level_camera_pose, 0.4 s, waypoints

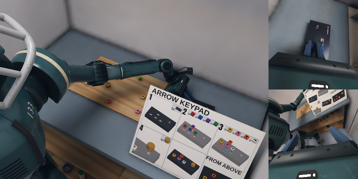R -110 673 141, 20 55 81, 83 35 -43, 110. L 283 1012 880, 64 70 -32, -46 1 -89, 14. Base. Camera 1852, 2 73 68, 100 -2 0
R472668285520555581583535457110 L571753470564570468454501411014 B500500500

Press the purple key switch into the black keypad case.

R473668285 L571759470564570468454501411000
